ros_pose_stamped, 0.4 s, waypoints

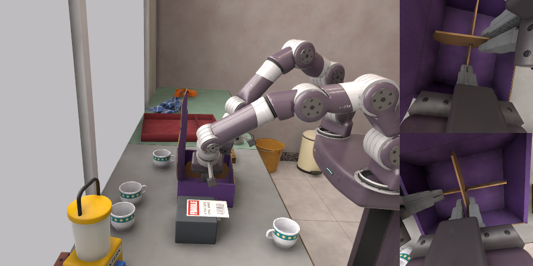R 519 6 86, 25 0 -97, 1 -100 0, 16. L 549 74 69, 1 -50 -86, -100 -2 -1, 2. Base. Camera 548 954 566, 3 -93 -36, -100 -6 6
right_pose: {position: {x: 0.5191, y: 0.0060, z: 0.0864}, orientation: {x: -0.992, y: -0.007, z: -0.126, w: 0.001}}
right_gripper: {position: 0.0158}
left_pose: {position: {x: 0.5492, y: 0.0743, z: 0.0685}, orientation: {x: 0.688, y: -0.677, z: 0.188, w: 0.181}}
left_gripper: {position: 0.0017}
base: {forward: 0.0000, left: 0.0000, turn_left: 0.000}

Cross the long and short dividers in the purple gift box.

right_pose: {position: {x: 0.5227, y: 0.0069, z: 0.0932}, orientation: {x: -0.992, y: -0.011, z: -0.125, w: 0.005}}
right_gripper: {position: 0.0157}
left_pose: {position: {x: 0.5490, y: 0.0743, z: 0.0649}, orientation: {x: 0.685, y: -0.680, z: 0.188, w: 0.181}}
left_gripper: {position: 0.0000}
base: {forward: -0.0003, left: 0.0006, turn_left: 0.001}
